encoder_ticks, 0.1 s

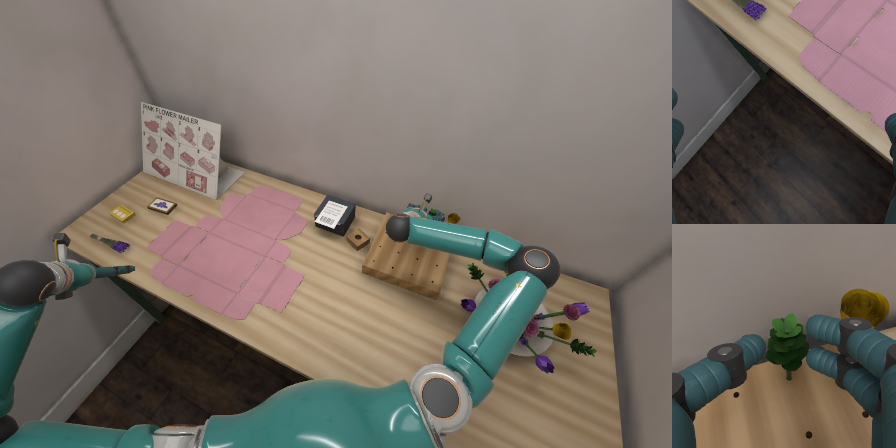R joints 126 86 -98 116 44 -94 -163, 601 -426 169, 56 -66 -49, -76 -65 0, 25, tips 0 -20 143, 12 22 145, -12 22 145. L joints 36 97 41 114 -99 107 -63, 457 465 301, 60 23 -77, 7 -97 -23, 126, tips 0 75 145, 12 -74 147, -12 -74 147. Torso joints 369. Base. Camera 0 -37 898, 64 -9 -76, -16 -99 -2
3484,3030,938,3362,2554,973,194,25,0,-20,143,12,22,145,-12,22,145,2459,3148,2510,3349,919,3270,1333,126,0,75,145,12,-74,147,-12,-74,147,369,0,0,2048

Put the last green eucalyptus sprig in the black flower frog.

3457,3026,929,3344,2532,1002,204,39,0,-29,146,12,28,147,-12,28,147,2459,3148,2510,3349,919,3270,1333,126,0,75,145,12,-74,147,-12,-74,147,369,0,0,2048
